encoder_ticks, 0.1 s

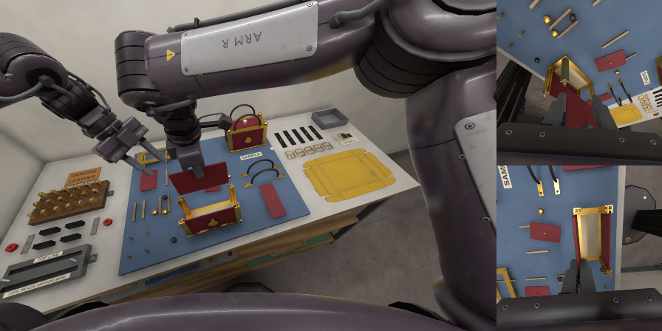R joints 128 -12 -108 81 -69 40 77, 415 134 224, 0 0 -100, -95 -31 0, 3. L joints 128 67 -119 105 -79 41 16, 438 261 224, -9 -48 -87, 92 -38 12, 40. Torso joints 741. Base. Head 0 50. Camera 133 4 588, 64 0 -77, 0 -100 0
3506,1913,819,2975,1260,2505,2924,3,3507,2815,699,3238,1146,2517,2227,40,741,0,0,2048,2049,2616

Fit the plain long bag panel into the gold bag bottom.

3503,1912,818,2976,1262,2502,2924,0,3516,2850,711,3260,1113,2449,2371,40,741,0,0,2048,2049,2616
